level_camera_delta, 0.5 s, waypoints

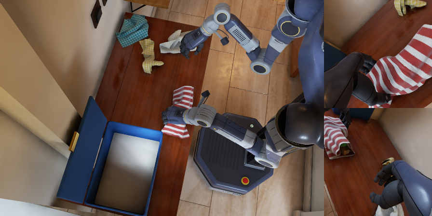R 159 1119 717, 1 100 -1, -93 1 -37, 26, tips 15 27 124, 21 67 125, 4 67 126, -13 68 122, -28 70 109. L 86 1199 434, 2 100 4, 93 0 -38, 62, tips 18 -6 124, 21 -84 125, 3 -82 125, -12 -80 122, -28 -78 109. Base. Camera 1233, 2 93 37, 100 -2 0

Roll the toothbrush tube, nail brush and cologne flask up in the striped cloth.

R500500499500500500501t500500500i500500500m500501499r501500499l500500500 L500508498500500500484t498489500i500508500m500506499r500502500l500500500 B500500500
